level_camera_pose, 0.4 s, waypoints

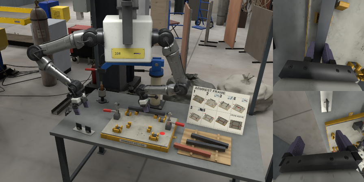R -375 919 1484, 19 98 -9, 41 0 91, 94. L 85 1051 1696, 25 97 -8, -32 0 -95, 25. Base. Camera 1157, 0 46 89, 100 0 0
R406730621519598491541500591094 L521763674525597492468500405025 B500500500

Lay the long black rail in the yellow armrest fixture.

L521766674525596492468500405000
